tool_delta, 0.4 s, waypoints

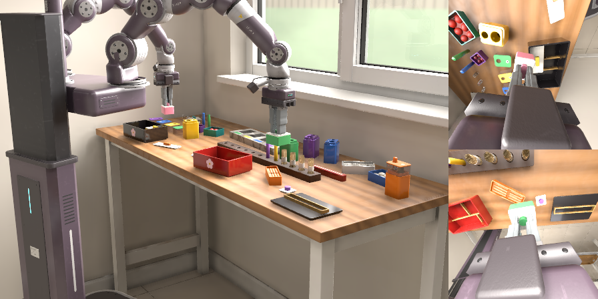R 154 377 1694, 0 100 0, 63 0 -78, 16. L -236 405 2344, 0 100 0, -94 0 -35, 11. Base. Camera 1371, 0 25 97, 100 1 0

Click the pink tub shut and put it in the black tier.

R506361504500500500484 L450537494500500464489 B500500500
